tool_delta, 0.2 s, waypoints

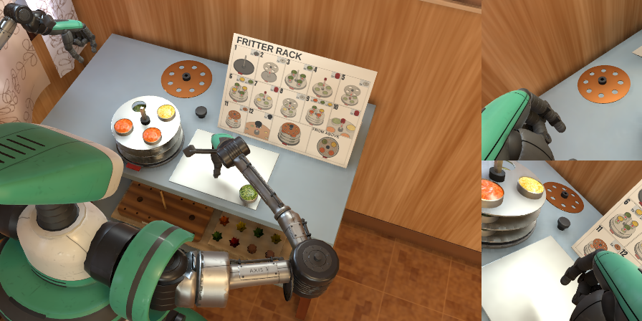R -82 1120 761, -17 99 -1, -7 0 100, 41, tips 15 8 124, 15 85 126, 7 43 74, -10 40 66, -21 39 60. L -469 1009 1080, 28 94 -20, -58 0 -81, 21, tips 14 -21 124, 15 -72 125, 6 -43 74, -10 -40 66, -22 -39 59. Base. Camera 1213, -1 83 56, 100 1 0

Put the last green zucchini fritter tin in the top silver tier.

R457470506501501496501t500499500i500500500m500500500r500500499l500500500 L500500500500500500501t500500500i500500500m500500499r500501499l500500500 B500500500
